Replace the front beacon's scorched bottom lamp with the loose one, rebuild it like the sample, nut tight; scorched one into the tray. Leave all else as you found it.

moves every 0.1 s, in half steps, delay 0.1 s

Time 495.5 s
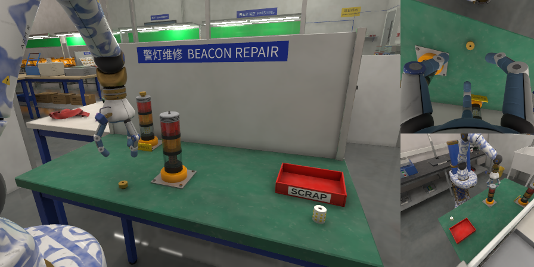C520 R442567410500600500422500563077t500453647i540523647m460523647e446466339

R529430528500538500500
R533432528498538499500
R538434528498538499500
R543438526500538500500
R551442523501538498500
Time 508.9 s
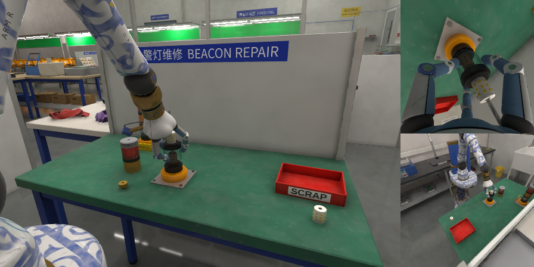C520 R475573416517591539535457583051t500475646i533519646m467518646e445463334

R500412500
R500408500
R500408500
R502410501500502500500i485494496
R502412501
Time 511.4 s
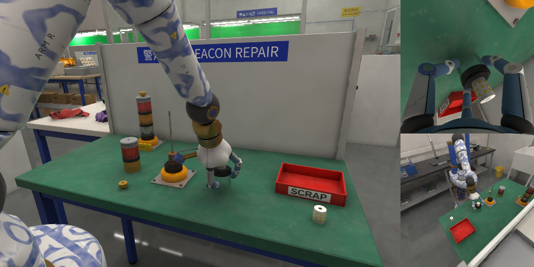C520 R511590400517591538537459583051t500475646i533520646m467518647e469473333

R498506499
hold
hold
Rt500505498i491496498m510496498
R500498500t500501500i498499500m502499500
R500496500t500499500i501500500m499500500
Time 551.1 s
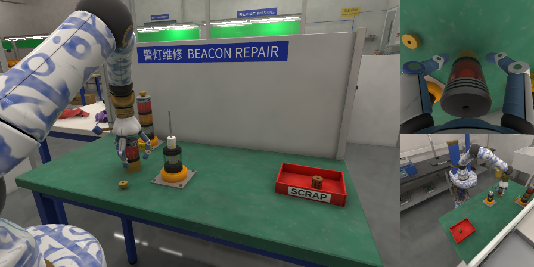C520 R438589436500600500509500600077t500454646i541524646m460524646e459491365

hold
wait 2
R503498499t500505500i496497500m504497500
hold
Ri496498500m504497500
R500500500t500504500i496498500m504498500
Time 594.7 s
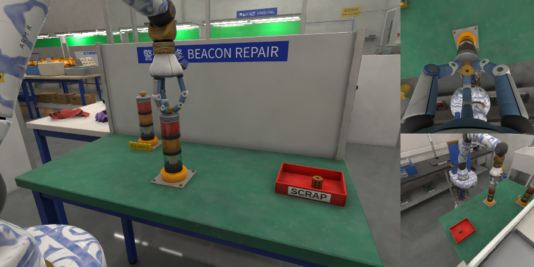C520 R476542419500600500539500408021t500482646i515510646m484509646e446469344

R499498502501566498500
R500498500501544498500
R500498500500540500500
R500498500500540500500i485493493m514490492e482502512
R500500500498540499500t500508496i488495494m511492494e451506526
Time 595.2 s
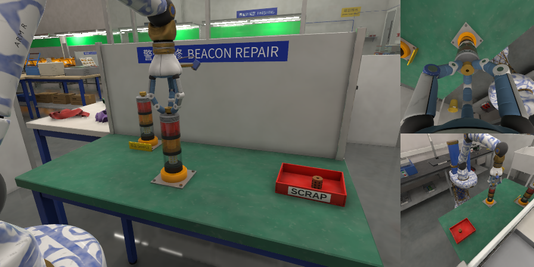C520 R476542419500600500479500402021t500482646i516509646m485510646e444469346

R500500500498540499500t500509496i487494494m513491493e425514541
R500498500501542498500e414524551
R501496498501542498500t500510496i486493493e412536555
R501496498501542498500t500512495i484492492m515490492e418550562
R500494500499536497500e434552556
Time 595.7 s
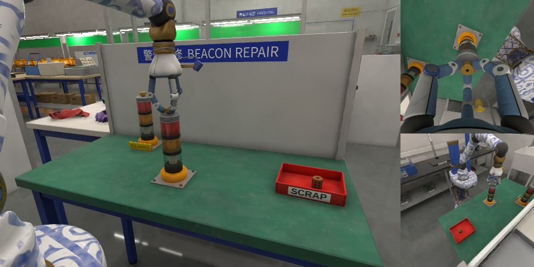C520 R476542419499600500445500417021t500481646i516509646m485509646e426473356

Rm514490492
Rt500512494i483493491
hold
hold
R501494498500498500500t500507497i490496496m507494496
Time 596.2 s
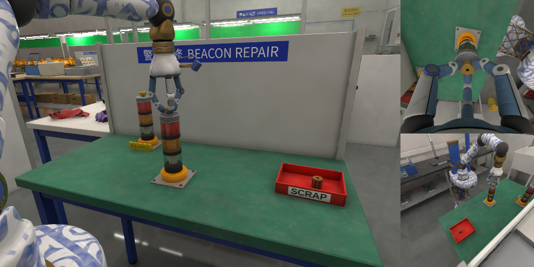C520 R476542419500600499433500426021t500481646i517509646m485509646e417480363

R501494498502488501500t500501500i499499500m501499500
R501496498500458500500t500499500i501500500m499500500
R501496498500424500500t500498500i501500500m499501500e511488490
R500498500499402502500t500498499i502501499m499501499
R500500500499392502500t500498499i502501499m499502499
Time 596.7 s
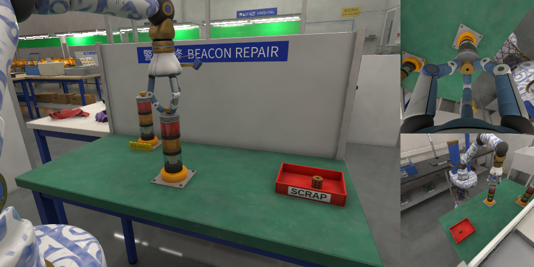C520 R476542419500600500465500406025t500479647i519510647m483510647e419478361

R502500501500386500500i503501499m498502499
R501500498500386500500t500499500i502501500
R501500498499386502500i501500500
R500500500499386502500m498501500
R502500501499388502500t500499500i500501500e516490488
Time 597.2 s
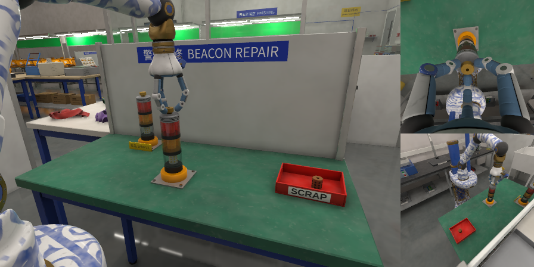C520 R476542419500600500562500422030t500477646i521511646m481512646e424474356

R501500498500386500500t500499501m499500501
R500500500499386502500
R500498500499386502500
R500498500499386502500
R501500498500386500500
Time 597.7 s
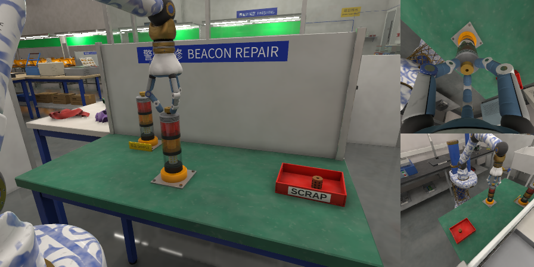C520 R476542419500600500599500514032t500476647i521512646m480512647e430471353

R501500498500386500500
R500500500499386502500e511498494
R500500500499386502500m499500500
R500500500499386502500
R501498498499386502500
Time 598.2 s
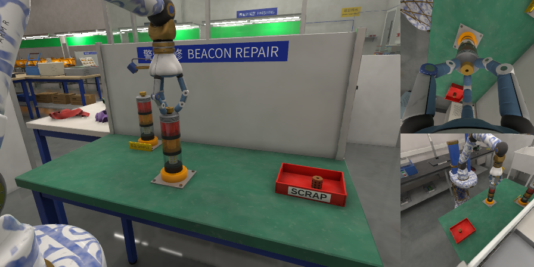C520 R476542419500600500538500592032t500476647i521512646m480512647e434470350

R500500500499386502500
R500500500500388500500
R502500501500386500500
R500500500500384500500
R500500500499384502500
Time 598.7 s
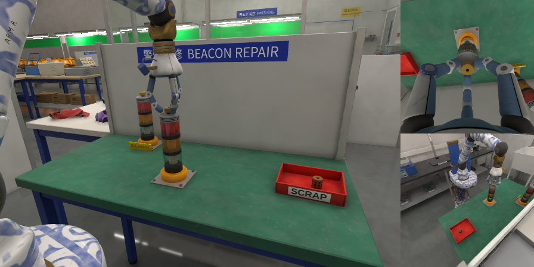C520 R476542419500600500440500580032t500476647i521512646m479512647e438469348

R501500498499386502500
R501500498499386502500e508500497
R500500500500386500500
R497498501500384500500
R500498500500386500500
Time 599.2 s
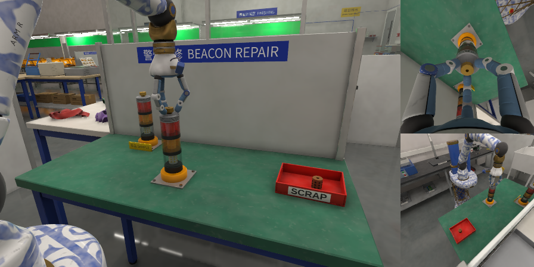C520 R476542419500600500401500489032t500476647i521512646m479512647e442469346

R501500498500390500500
R501500498499416502500
R500500500499442502500
R500500500500458500500
R500500500500460500500
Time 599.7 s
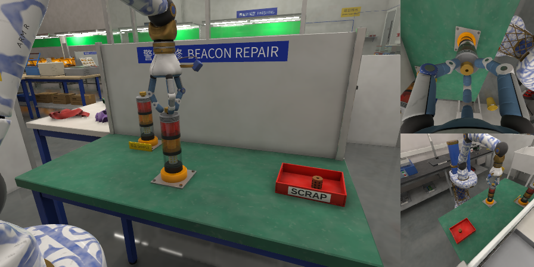C520 R476542419500600500437500423032t500476647i521512646m479512647e445468345

R500500500500460500500e526502490
R500502500499460502500e561508477
R501502498499460502500e587516471
R500500500502458501500e599528470
R497498503502458501500e601540475
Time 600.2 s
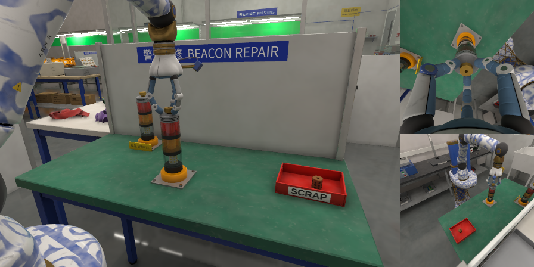C520 R476542418500600499469499405032t500476647i521512646m479512647e456470341

R497496503501458503500e601556484
R499494502501470503500e574546491
R499496502502486501500
hold
hold
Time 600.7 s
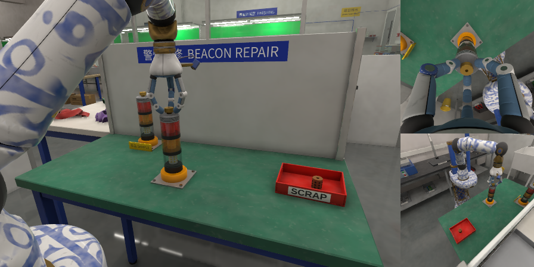C520 R476542419500600500493500400032t500476647i521512646m479512647e476480337

Rt500502500m502499500
Rt500506500i496498501m505497500
hold
Rt500506500i496498500m505497500
Rt500501499i495497499m505497499
Rt500500499i497498499m501499499
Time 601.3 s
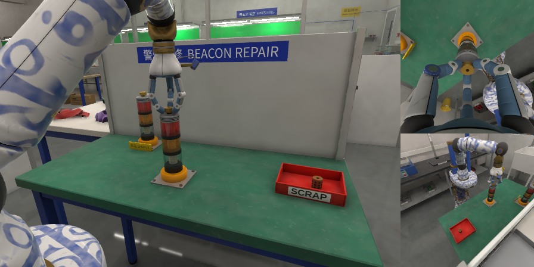C520 R476542419500600500493500400024t500481648i518510647m483510647e476480338

Rt500506497i493496497m507496496
Rt500512495i488493494m512493493
Rt500516493i483490490m518490490
R500500500500528500500
R500498500500568500500t500511495i487492493m514492493
R500498500500594500500t500510496i489494494m512492494
R501498498500606500500t500511496i487493494m512491494
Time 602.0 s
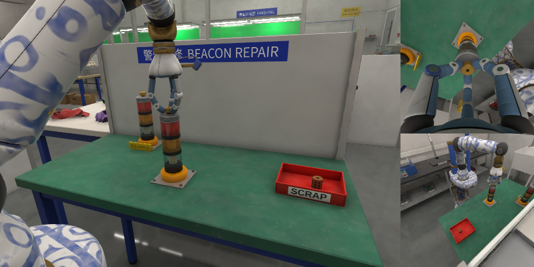C520 R476542419500600500463500407021t500482646i517509646m485510646e474479338

R501498498500610500500t500512494i485492492m514490492
R501498498498612499500t500514494i483492491m515489491e477488503
R500498500499612497500m516489491
R498498499501612498500
R498498499500610500500i483491491
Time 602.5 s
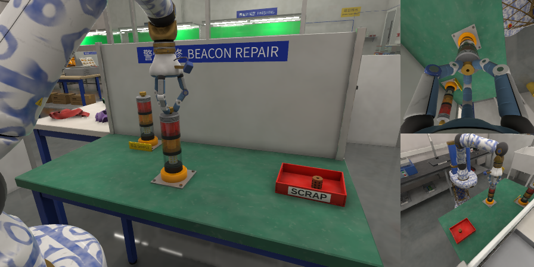C520 R476542419500600500402500481020t500483647i517509646m485510646e467475338

R498498499500612500500
R498498499500612500500
R498498499500610500500
R500498500500610500500
R500498500500610500500
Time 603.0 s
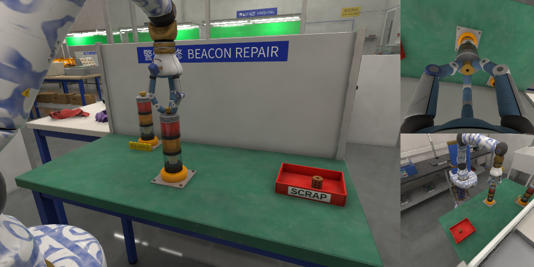C520 R476542419500600500432500573020t500482647i517509646m484509646e461471340

R497498501500612500500e487496505
R499498502501612498500
R499498502501610498500
R499498502500612500500
R499498502500612500500
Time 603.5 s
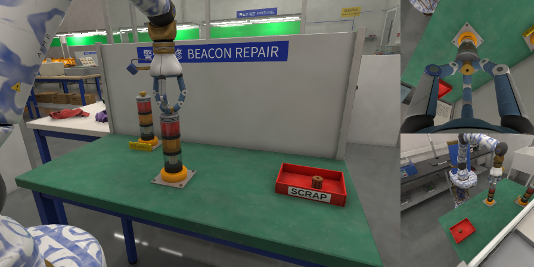C520 R476542419500600500525500597020t500482647i516509646m484509647e456470341

R499498502500612500500
R500498500501612498500
R499498502501612498500
R499498502501612498500
R500498500501612498500t500515493i484492492m516488491
